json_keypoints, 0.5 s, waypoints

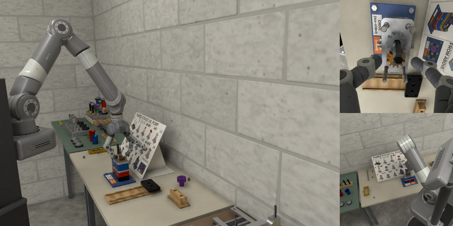R 431 -204 141, 2 -1 -100, 83 -56 2, 53, tips 0 -39 176, 30 123 159, 0 37 178, -30 122 160. Base. Camera -707 -1123 645, 86 47 -21, 48 -88 -3
{"arm": {"points": [428.6, -202.3, 260.9, 400.8, -183.5, 140.1, 461.0, -224.0, 141.8], "thumb": [0.0, -38.7, 175.8], "index": [30.3, 122.6, 159.0], "middle": [0.0, 37.2, 178.2], "ring": [-30.3, 121.9, 159.5]}, "base": [0.0, 0.0, 0.000]}

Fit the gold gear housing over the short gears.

{"arm": {"points": [462.5, -152.9, 304.9, 409.3, -117.0, 183.5, 519.2, -192.4, 186.3], "thumb": [0.0, -70.4, 175.9], "index": [30.3, 125.9, 155.8], "middle": [0.0, 71.0, 178.3], "ring": [-30.3, 125.9, 155.7]}}
